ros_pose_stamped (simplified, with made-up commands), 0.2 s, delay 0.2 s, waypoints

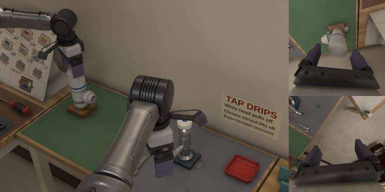R 603 -151 307, 0 0 -100, 0 -100 0, 94. L 493 467 195, 0 0 -100, -22 97 0, 84. Base. Camera 417 -823 1003, 19 77 -60, 96 -29 -6
right_pose: {position: {x: 0.6029, y: -0.1514, z: 0.3071}, orientation: {x: 1.000, y: 0.000, z: 0.000, w: 0.000}}
right_gripper: {position: 0.0940}
left_pose: {position: {x: 0.4932, y: 0.4667, z: 0.1953}, orientation: {x: -0.113, y: 0.994, z: 0.000, w: 0.001}}
left_gripper: {position: 0.0838}
base: {forward: 0.0000, left: 0.0000, turn_left: 0.000}

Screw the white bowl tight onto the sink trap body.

right_pose: {position: {x: 0.6027, y: -0.1512, z: 0.3077}, orientation: {x: 1.000, y: 0.000, z: 0.000, w: 0.000}}
left_pose: {position: {x: 0.4508, y: 0.4264, z: 0.2468}, orientation: {x: -0.363, y: 0.932, z: -0.003, w: 0.002}}
base: {forward: 0.0000, left: -0.0001, turn_left: 0.000}
